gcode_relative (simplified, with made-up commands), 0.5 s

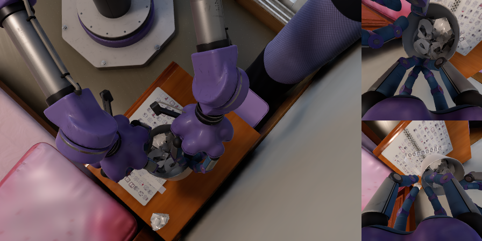R 699 -75 215, 14 15 -98, 78 59 20, 30, tips 0 -25 179, 25 0 179, 0 25 179, -24 0 179. L 755 43 204, 37 -34 -87, -93 -15 -34, 1, tips 0 9 178, 10 2 178, 1 -11 177, -10 -3 176. Camera 786 12 1050, -15 5 -99, 36 93 -1

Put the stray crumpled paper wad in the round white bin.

T1 G91 G1 X3.6 Y2.1 Z-24.5 A0.0 B0.0 C0.4 S12.0
T1 M100 (thumb) 0.0 10.9 -0.2
T1 M100 (index) -9.4 0.0 0.1
T1 M100 (middle) 0.0 -9.4 0.1
T1 M100 (ring) 7.9 0.0 -0.3
T2 G91 G1 X0.0 Y0.0 Z0.0 A0.0 B0.0 C0.0 S0.0
